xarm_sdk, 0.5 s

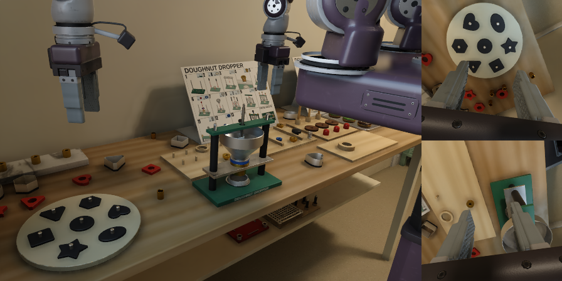R 350 -63 263, 0 1 -100, -96 26 1, 50. L 403 476 290, 0 0 -100, -65 76 0, 60. Base. Camera -169 740 480, 63 -68 -38, -72 -69 3
right.set_servo_cartesian([350.1, -63.1, 263.0, 179.6, 0.4, -105.2])
right.set_gripper_position(448)
left.set_servo_cartesian([403.4, 476.1, 289.8, 179.8, 0.0, -139.8])
left.set_gripper_position(542)
base.move(0.0, 0.0, 0.0)

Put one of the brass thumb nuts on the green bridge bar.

right.set_servo_cartesian([364.1, -190.7, 220.8, 179.6, 0.1, -112.7])
right.set_gripper_position(475)
left.set_servo_cartesian([403.4, 476.2, 289.8, 179.8, 0.0, -139.8])
